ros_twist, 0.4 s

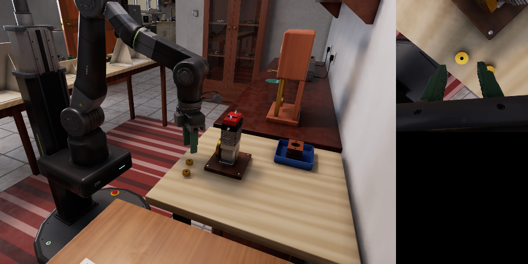R 533 26 72, 1 2 -100, 82 -57 0, 42. Base. Camera 871 -540 448, -43 78 -45, 87 49 2

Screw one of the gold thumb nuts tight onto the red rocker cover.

twist: {linear: {x: -0.001, y: -0.003, z: -0.006}, angular: {x: -0.02, y: 0.02, z: 0.03}}
gripper: {position: 0.042}
cmd_vel: {linear: {x: 0.000, y: 0.000}, angular: {z: 0.000}}
